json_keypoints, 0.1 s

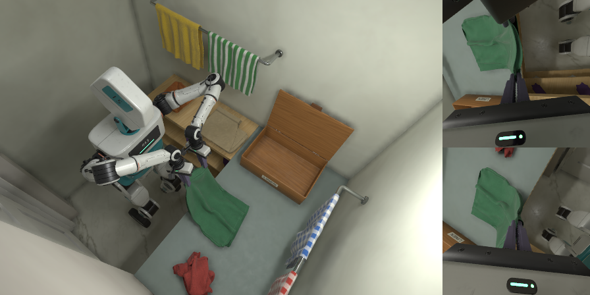R 393 2 1025, 27 0 -96, -92 -31 -25, 4. L 399 140 1024, 26 -1 -97, -96 3 -26, 5. Base. Camera 794 -376 2303, -26 44 -86, 82 57 5
{"right": {"points": [361.2, 2.3, 1140.7, 404.1, 5.6, 1028.0, 382.0, -1.9, 1021.9]}, "left": {"points": [367.6, 140.8, 1139.9, 386.6, 140.0, 1020.7, 410.9, 139.1, 1027.3]}, "base": [0.0, 0.0, 0.000]}

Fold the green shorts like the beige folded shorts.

{"right": {"points": [364.2, 2.9, 1142.6, 405.2, 5.3, 1029.3, 385.8, -1.3, 1024.1]}, "left": {"points": [369.6, 140.6, 1142.1, 391.1, 140.0, 1023.6, 410.4, 139.2, 1028.8]}}
